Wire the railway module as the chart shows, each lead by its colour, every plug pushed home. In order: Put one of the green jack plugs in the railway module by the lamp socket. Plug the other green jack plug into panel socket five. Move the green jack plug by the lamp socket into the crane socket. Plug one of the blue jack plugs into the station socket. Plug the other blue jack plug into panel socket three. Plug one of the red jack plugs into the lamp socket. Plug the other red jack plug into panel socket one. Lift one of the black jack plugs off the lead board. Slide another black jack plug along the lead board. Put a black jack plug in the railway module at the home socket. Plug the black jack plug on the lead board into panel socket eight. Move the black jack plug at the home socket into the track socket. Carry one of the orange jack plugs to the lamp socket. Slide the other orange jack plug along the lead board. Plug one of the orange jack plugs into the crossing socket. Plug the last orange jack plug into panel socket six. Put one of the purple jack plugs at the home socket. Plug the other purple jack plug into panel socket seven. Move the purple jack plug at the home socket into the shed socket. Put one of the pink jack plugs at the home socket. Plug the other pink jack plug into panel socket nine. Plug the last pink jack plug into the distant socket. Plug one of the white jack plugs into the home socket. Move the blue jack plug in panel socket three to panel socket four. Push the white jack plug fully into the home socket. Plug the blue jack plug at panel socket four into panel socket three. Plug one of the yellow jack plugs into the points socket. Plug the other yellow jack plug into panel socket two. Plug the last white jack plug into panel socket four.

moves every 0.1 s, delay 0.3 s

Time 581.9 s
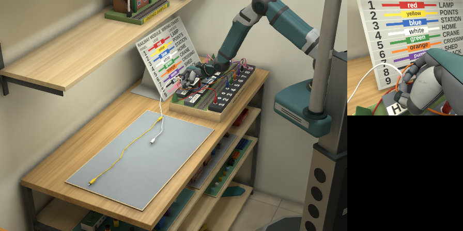C531 R513795806438577485472496596000t519535606i519554608m507543567e592681763

R505495502t499493501i498512500m500500502
R510491503500501500500t499497500
R514488504500502500500t499499500i499506500m500500502
R516487505500502500500i500501500m500500504
R519484505500503500500m500500504
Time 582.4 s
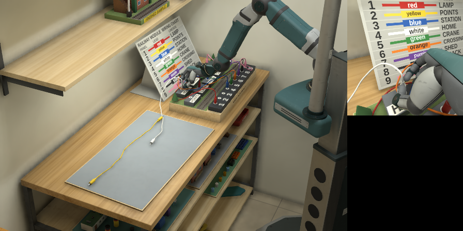C531 R514794806438577485472496596009t519529606i518562607m507543569e594679763

R519483504500503500500
R513488503
hold
hold
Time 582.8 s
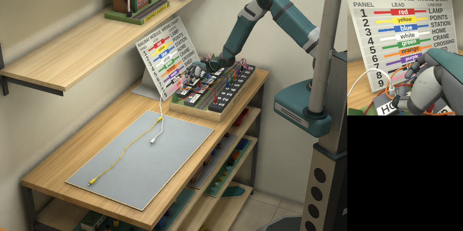C531 R523787808437577488476496597011t518529606i518565607m507543573e599673762

hold
R510484501507495495500
R519471503514490490500t499503499i500498499
R523470501518486487500t499500500i500500501
